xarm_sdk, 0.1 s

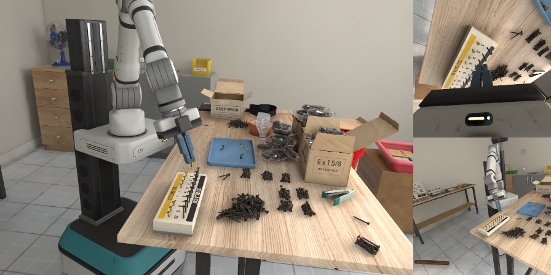R 559 -268 98, 35 7 -93, 43 87 23, 2. Base. Camera 969 -876 412, -48 81 -33, 85 52 4
arm.set_servo_cartesian([559.4, -268.3, 98.3, 166.3, 16.0, 149.9])
arm.set_gripper_position(19)
base.move(0.0, 0.0, 0.0)

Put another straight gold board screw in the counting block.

arm.set_servo_cartesian([567.8, -320.1, 98.9, 168.4, 23.8, 155.6])
arm.set_gripper_position(3)
base.move(-0.2, 0.0, 0.0)
